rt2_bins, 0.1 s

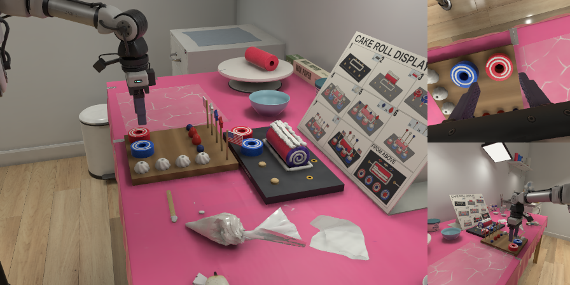R 544 206 852, 1 0 -100, 2 100 0, 67. Base. Camera 455 -801 1280, 24 86 -46, 96 -28 -1

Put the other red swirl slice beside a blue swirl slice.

0 126 128 124 128 128 128 100 128 128 128
